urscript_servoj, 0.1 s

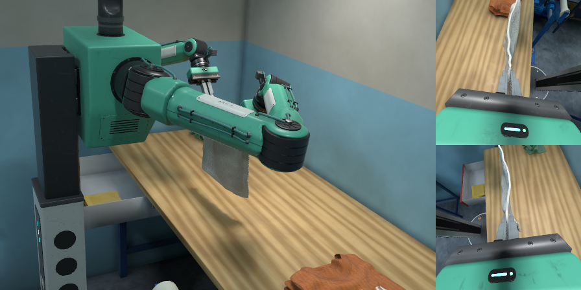R joints 77 64 -78 128 109 -55 -34, 449 -137 1175, 0 70 -72, 100 0 0, 3. L joints 56 55 -51 127 99 -71 -26, 450 123 1178, -1 -67 -74, -100 1 0, 5. Torso joints 780. Base. Camera -349 -1418 1696, 45 81 -37, 89 -46 6
servoj([1.3493, 1.1173, -1.3593, 2.2274, 1.8952, -0.9632, -0.5889]) # right
rq_move(249) # right
servoj([0.9796, 0.9622, -0.8879, 2.2244, 1.7261, -1.2411, -0.4599]) # left
rq_move(243) # left
set_torso([0.780])
set_base([0.000, 0.000, 0.0000])

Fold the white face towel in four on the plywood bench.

servoj([1.3494, 1.1182, -1.3594, 2.2285, 1.8936, -0.9617, -0.5858]) # right
rq_move(254) # right
rq_move(239) # left
set_base([0.000, 0.000, 0.0002])
